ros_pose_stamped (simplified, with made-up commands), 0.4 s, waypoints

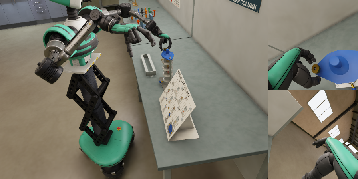R 552 -405 1399, 47 -25 -85, 86 -8 50, 96, tips 15 -10 123, 24 103 125, 6 103 125, -10 40 66, -22 39 59. L 536 292 1078, 0 0 -100, -78 -63 0, 45, tips 15 -17 124, 23 -77 125, 7 -77 125, -10 -40 66, -21 -40 59. Base. Camera 765 -1127 1740, -28 76 -58, 96 27 -11
right_pose: {position: {x: 0.5518, y: -0.4048, z: 1.3985}, orientation: {x: 0.727, y: 0.629, z: 0.101, w: 0.257}}
right_gripper: {position: 0.0960}
right_thumb: {thumb_x: 0.0153, thumb_y: -0.0095, thumb_z: 0.1235}
right_index: {index_x: 0.0237, index_y: 0.1035, index_z: 0.1250}
right_middle: {middle_x: 0.0061, middle_y: 0.1034, middle_z: 0.1251}
right_ring: {ring_x: -0.0098, ring_y: 0.0402, ring_z: 0.0657}
right_little: {little_x: -0.0217, little_y: 0.0389, little_z: 0.0595}
left_pose: {position: {x: 0.5361, y: 0.2925, z: 1.0783}, orientation: {x: 0.902, y: -0.432, z: 0.000, w: 0.002}}
left_gripper: {position: 0.0450}
left_thumb: {thumb_x: 0.0150, thumb_y: -0.0168, thumb_z: 0.1242}
left_index: {index_x: 0.0235, index_y: -0.0771, index_z: 0.1251}
left_middle: {middle_x: 0.0066, middle_y: -0.0767, middle_z: 0.1250}
left_ring: {ring_x: -0.0100, ring_y: -0.0399, ring_z: 0.0661}
left_little: {little_x: -0.0212, little_y: -0.0396, little_z: 0.0591}
base: {forward: 0.0000, left: 0.0000, turn_left: 0.000}

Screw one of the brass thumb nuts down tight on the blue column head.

right_pose: {position: {x: 0.5527, y: -0.4048, z: 1.3985}, orientation: {x: 0.729, y: 0.628, z: 0.097, w: 0.254}}
right_thumb: {thumb_x: 0.0154, thumb_y: -0.0095, thumb_z: 0.1238}
right_index: {index_x: 0.0237, index_y: 0.1034, index_z: 0.1250}
right_middle: {middle_x: 0.0060, middle_y: 0.1033, middle_z: 0.1251}
right_ring: {ring_x: -0.0099, ring_y: 0.0402, ring_z: 0.0658}
right_little: {little_x: -0.0214, little_y: 0.0389, little_z: 0.0595}
left_pose: {position: {x: 0.5369, y: 0.2924, z: 1.0785}, orientation: {x: 0.959, y: -0.285, z: -0.002, w: -0.002}}
left_gripper: {position: 0.0453}
left_thumb: {thumb_x: 0.0151, thumb_y: -0.0164, thumb_z: 0.1242}
left_index: {index_x: 0.0235, index_y: -0.0775, index_z: 0.1251}
left_middle: {middle_x: 0.0067, middle_y: -0.0773, middle_z: 0.1251}
left_little: {little_x: -0.0209, little_y: -0.0396, little_z: 0.0592}
base: {forward: 0.0003, left: 0.0003, turn_left: 0.000}
